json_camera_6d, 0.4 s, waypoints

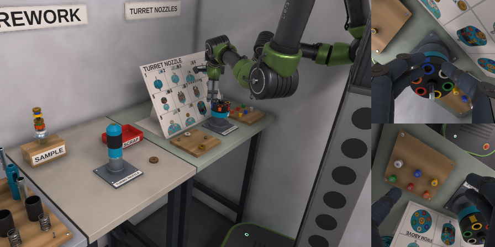R 302 -142 1310, -6 89 46, -11 45 -89, 88, tips 0 -53 145, 12 52 147, -12 52 147. L 106 -112 1234, -5 89 46, 2 -46 89, 22, tips 0 20 145, 12 -19 147, -12 -19 147. Base. Camera 602, 6 -89 -46
{"right": {"position": [0.302, -0.142, 1.310], "rotation": [0.992, 0.107, -0.074, -0.114, 0.448, -0.887], "gripper": 0.088, "thumb": [0.000, -0.053, 0.145], "index": [0.012, 0.052, 0.147], "middle": [-0.012, 0.052, 0.147]}, "left": {"position": [0.106, -0.112, 1.234], "rotation": [-0.998, -0.059, -0.005, 0.023, -0.461, 0.887], "gripper": 0.022, "thumb": [0.000, 0.020, 0.145], "index": [0.012, -0.019, 0.147], "middle": [-0.012, -0.019, 0.147]}, "base": [0.000, 0.000, 0.000]}

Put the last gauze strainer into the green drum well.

{"right": {"position": [0.302, -0.142, 1.310], "rotation": [0.991, 0.107, -0.074, -0.114, 0.449, -0.886], "gripper": 0.088, "thumb": [0.000, -0.053, 0.145], "index": [0.012, 0.052, 0.147], "middle": [-0.012, 0.052, 0.147]}, "left": {"position": [0.116, -0.109, 1.224], "rotation": [-0.998, -0.059, -0.005, 0.023, -0.461, 0.887], "gripper": 0.022, "thumb": [0.000, 0.021, 0.145], "index": [0.012, -0.019, 0.147], "middle": [-0.012, -0.019, 0.147]}, "base": [0.000, 0.000, 0.000]}
